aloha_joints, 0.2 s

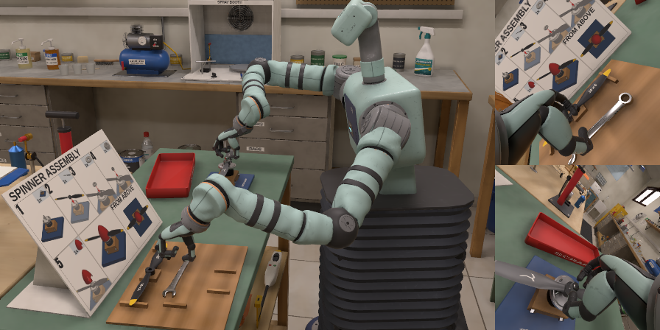R joints 100 41 -83 113 104 -124 166, 496 -69 89, 0 1 -100, 86 -50 0, 12, tips 14 22 90, 15 57 91, 5 36 62. L joints 37 51 11 79 83 -94 14, 588 465 48, 1 0 -100, -98 19 -1, 14, tips 14 -20 91, 14 -58 91, 5 -37 62. Torso joints 199. Base. Camera 415 1499 683, 1 -93 -36, -100 -1 -1
[0.640, 0.882, 0.188, 1.383, 1.440, -1.648, 0.236, 0.18, 0.014, -0.020, 0.091, 0.014, -0.058, 0.091, 0.005, -0.037, 0.062, 1.753, 0.716, -1.450, 1.966, 1.823, -2.170, 2.900, 0.15, 0.014, 0.022, 0.090, 0.015, 0.057, 0.091, 0.005, 0.036, 0.062, 0.199, 0.000, 0.000, 0.000]

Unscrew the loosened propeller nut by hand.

[0.639, 0.883, 0.189, 1.383, 1.441, -1.648, 0.236, 0.18, 0.014, -0.020, 0.091, 0.015, -0.058, 0.092, 0.005, -0.037, 0.062, 1.755, 0.713, -1.451, 1.966, 1.825, -2.174, 2.892, 0.14, 0.014, 0.023, 0.090, 0.015, 0.056, 0.091, 0.005, 0.036, 0.062, 0.199, 0.000, 0.000, 0.000]
